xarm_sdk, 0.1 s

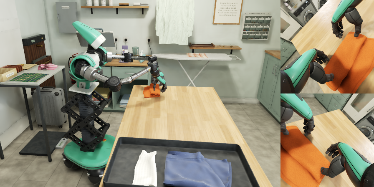R 639 -80 201, -23 4 -97, 91 36 -20, 50, tips 15 15 124, 21 79 125, 4 80 125, -12 80 121, -28 82 109. L 618 73 200, -23 -4 -97, -91 36 20, 50, tips 15 -15 124, 21 -79 125, 4 -80 125, -13 -80 121, -28 -82 109. Base. Camera 717 -1901 879, -12 92 -37, 99 12 0
right.set_servo_cartesian([639.5, -80.1, 200.6, -168.2, -7.1, 110.3])
right.set_gripper_position(443)
right.move_thumb(14.9, 14.5, 124.0)
right.move_index(21.2, 79.4, 125.0)
right.move_middle(4.2, 79.6, 125.2)
right.move_ring(-12.4, 79.7, 121.4)
right.move_little(-27.6, 81.5, 109.0)
left.set_servo_cartesian([618.1, 73.1, 200.4, 168.5, -7.0, -109.9])
left.set_gripper_position(441)
left.move_thumb(14.9, -14.5, 124.3)
left.move_index(20.6, -79.1, 125.3)
left.move_middle(3.8, -79.6, 125.1)
left.move_ring(-12.5, -79.6, 121.3)
left.move_little(-27.7, -82.0, 108.9)
base.move(0.0, 0.0, 0.0)

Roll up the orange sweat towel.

right.set_servo_cartesian([642.0, -79.8, 179.4, -166.9, -7.4, 110.1])
right.set_gripper_position(445)
right.move_thumb(15.0, 14.3, 124.0)
right.move_index(21.2, 79.6, 125.0)
right.move_middle(4.3, 79.7, 125.2)
right.move_ring(-12.4, 79.9, 121.4)
right.move_little(-27.5, 81.7, 109.0)
left.set_servo_cartesian([620.6, 73.3, 179.0, 167.0, -7.7, -109.4])
left.set_gripper_position(444)
left.move_thumb(15.0, -14.2, 124.3)
left.move_index(20.6, -79.3, 125.3)
left.move_middle(3.8, -79.6, 125.0)
left.move_ring(-12.5, -79.8, 121.3)
left.move_little(-27.6, -82.2, 108.9)
base.move(-0.2, 0.0, 0.0)
